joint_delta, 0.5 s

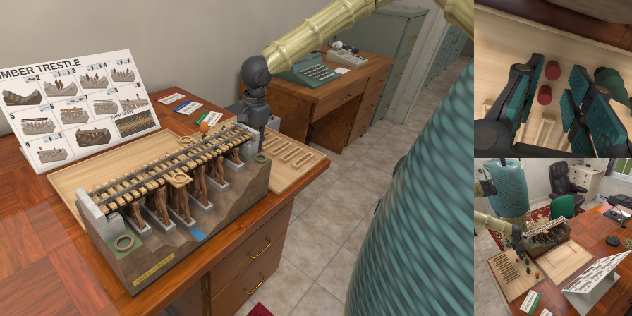R joints 117 34 47 116 -81 -57 -29, 646 -132 69, 0 0 -100, 98 17 0, 30. Torso joints 587. Base. Camera 111 330 525, 64 -50 -58, -59 -81 4

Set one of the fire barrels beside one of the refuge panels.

R495498496500491507505500 B500500500
